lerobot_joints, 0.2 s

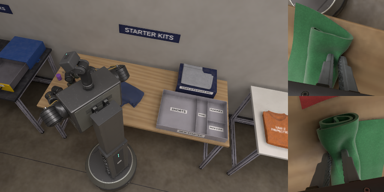R joints 51 -9 -25 16 -41 -73 -66, 573 -95 29, -15 -11 -98, -80 -58 19, 20. L joints 31 -12 2 48 -64 -91 15, 492 50 28, -21 -16 -96, 78 57 -26, 10. Torso joints 912. Base. Camera -715 313 1681, 40 -42 -81, -68 -73 5
{"right_j1.pos": 51.1, "right_j2.pos": -9.4, "right_j3.pos": -24.8, "right_j4.pos": 16.2, "right_j5.pos": -40.8, "right_j6.pos": -73.4, "right_j7.pos": -65.6, "right_grip.pos": 18, "left_j1.pos": 31.1, "left_j2.pos": -11.7, "left_j3.pos": 2.2, "left_j4.pos": 47.6, "left_j5.pos": -64.1, "left_j6.pos": -91.2, "left_j7.pos": 15.5, "left_grip.pos": 10, "t1.pos": 911.5, "forward.pos": 0.0, "left.pos": 0.0, "turn_left.pos": 0.0}

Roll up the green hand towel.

{"right_j1.pos": 50.4, "right_j2.pos": -8.8, "right_j3.pos": -25.1, "right_j4.pos": 17.5, "right_j5.pos": -43.1, "right_j6.pos": -73.7, "right_j7.pos": -63.6, "right_grip.pos": 9, "left_j1.pos": 30.5, "left_j2.pos": -11.9, "left_j3.pos": 2.1, "left_j4.pos": 48.3, "left_j5.pos": -64.3, "left_j6.pos": -91.4, "left_j7.pos": 15.8, "left_grip.pos": 5, "t1.pos": 910.9, "forward.pos": 0.0, "left.pos": 0.0, "turn_left.pos": 0.0}
